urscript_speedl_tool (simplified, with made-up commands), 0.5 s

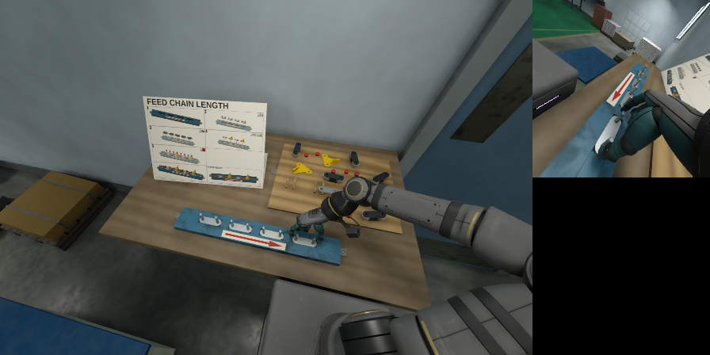R 114 596 267, -4 97 -25, -98 1 22, 46, tips 12 -1 104, 13 78 105, 5 36 59. Base. Head 13 50. Camera 1504, 0 77 64, 100 0 0

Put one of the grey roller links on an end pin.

speedl(in_tool([0.014, -0.001, -0.052, 0.00, 0.00, 0.00]), a=5)
rq_move(109)
set_thumb([0.000, 0.000, 0.000])
set_index([0.000, 0.000, 0.000])
set_middle([0.000, 0.000, 0.003])
set_base([0.000, 0.000, 0.000])
set_head([0.00, 0.00])
